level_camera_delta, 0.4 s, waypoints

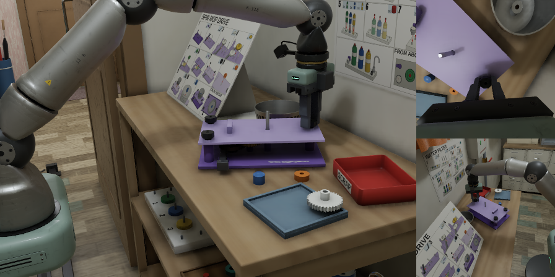R 209 333 960, 0 100 0, 72 0 69, 25. Base. Camera 1214, -2 35 93, 100 5 0

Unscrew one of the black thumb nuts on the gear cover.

R501500500500390500475 B500500500
